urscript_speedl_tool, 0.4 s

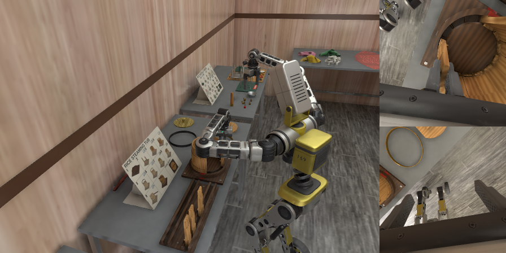R 381 715 1773, 0 100 0, 77 0 64, 110. L 156 946 1420, 0 100 0, -99 0 13, 10. Base. Camera 1117, -2 50 87, 100 4 0

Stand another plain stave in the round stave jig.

speedl(in_tool([0.000, 0.000, 0.000, 0.00, 0.00, 0.00]), a=5) # right
rq_move(0) # right
speedl(in_tool([0.000, -0.002, 0.025, 0.00, 0.00, 0.00]), a=5) # left
rq_move(255) # left
set_base([0.000, 0.000, 0.000])
